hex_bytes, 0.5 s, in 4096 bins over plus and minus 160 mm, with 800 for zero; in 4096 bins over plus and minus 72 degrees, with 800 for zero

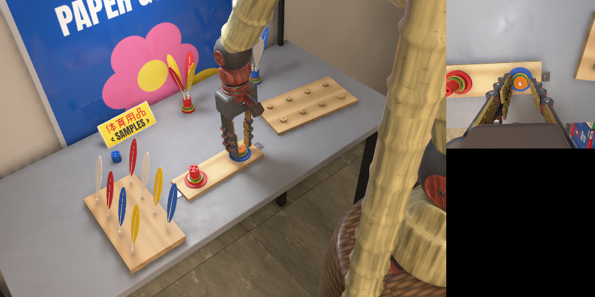R -15 823 859, 1 100 1, 80 -1 60, 37. Base. Camera 873, -5 70 72, 100 7 0

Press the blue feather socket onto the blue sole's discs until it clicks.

86C77F6AE800800800B81800800800
